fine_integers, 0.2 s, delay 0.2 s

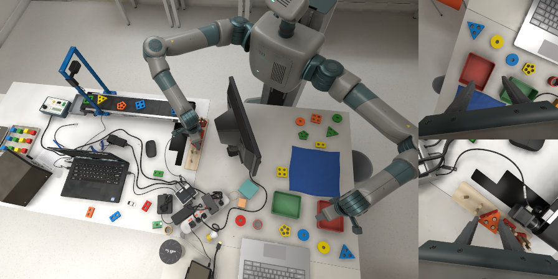R 582 -131 65, 1 -1 -100, -54 -84 0, 57. L 508 570 119, 0 0 -100, 88 -48 0, 80. Base. Camera 879 342 1265, -27 -32 -91, -63 77 -9
58175,-13126,6493,30085,-8840,154,5699,50766,57006,11927,27006,15990,58,7972,0,0,0

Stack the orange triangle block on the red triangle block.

58194,-13158,5286,30091,-8850,163,4714,50777,57024,11910,27015,15997,47,7972,-12,4,0
